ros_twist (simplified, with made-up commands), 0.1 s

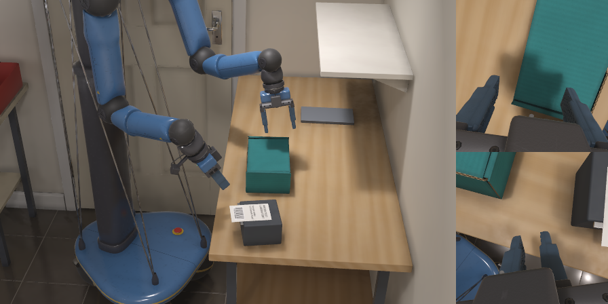R 479 -250 97, 42 31 -85, 72 -69 10, 22. L 552 42 154, 25 -14 -96, -89 -43 -16, 80. Base. Camera 1170 -1712 1241, -35 77 -54, 91 42 0

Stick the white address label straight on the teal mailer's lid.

right_twist: {linear: {x: 0.040, y: -0.139, z: -0.006}, angular: {x: -0.97, y: -0.78, z: 0.92}}
right_gripper: {position: 0.022}
left_twist: {linear: {x: -0.023, y: 0.031, z: 0.019}, angular: {x: 0.06, y: -0.07, z: -0.11}}
left_gripper: {position: 0.048}
cmd_vel: {linear: {x: 0.000, y: 0.000}, angular: {z: 0.00}}
